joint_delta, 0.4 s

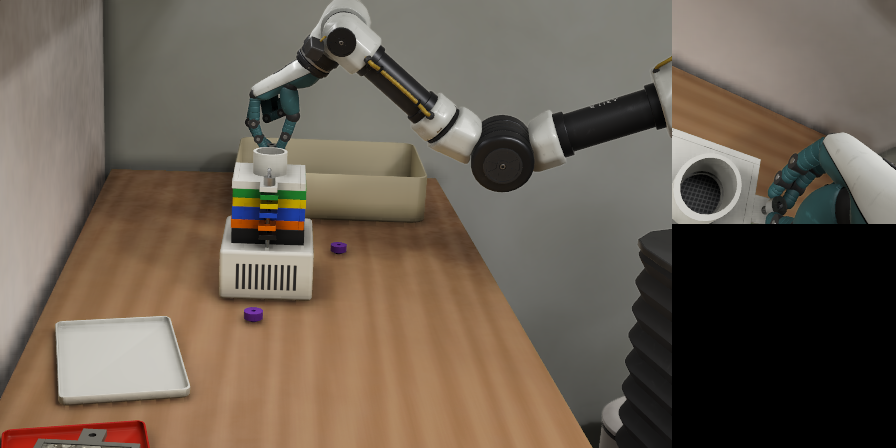R joints 62 22 71 3 -93 15, 640 -448 209, 1 0 -100, 88 -47 1, 9, tips 15 34 124, 23 58 126, 6 58 125, -11 43 56, -22 42 51. Torso joints 297. Base. Camera 948 1263 623, -23 -93 -30, -97 22 5

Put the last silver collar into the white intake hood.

R482501503503514505491t501510497i499493498m500496498r500500500l500500500 B500500500
